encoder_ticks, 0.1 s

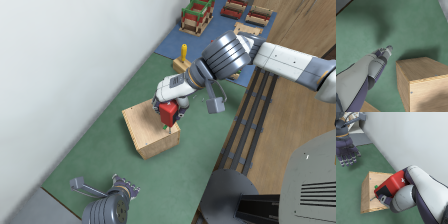R joints 73 25 -54 118 56 -98 53, 491 -17 356, 0 7 -100, 91 40 3, 32, tips 31 25 123, 18 76 125, 3 67 125, -12 67 122, -27 69 109. L joints 53 54 -57 106 80 -72 131, 541 155 200, 10 -88 -46, -20 -47 86, 29, tips 56 -104 74, 27 -143 97, 4 -153 102, -18 -145 97, -39 -120 88. Torso joints 798. Base. Camera 376 175 773, 26 -40 -88, -87 -49 -3
2874,2338,1436,3395,2688,930,2652,32,31,25,123,18,76,125,3,67,125,-12,67,122,-27,69,109,2655,2657,1403,3254,2960,1232,3538,29,56,-104,74,27,-143,97,4,-153,102,-18,-145,97,-39,-120,88,798,0,0,2048

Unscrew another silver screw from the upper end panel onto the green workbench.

2867,2338,1427,3390,2684,934,2646,17,22,61,109,20,54,120,4,57,121,-12,67,122,-27,69,109,2656,2655,1402,3248,2961,1231,3535,30,56,-104,74,27,-143,97,5,-153,102,-17,-145,98,-40,-123,85,798,0,0,2048
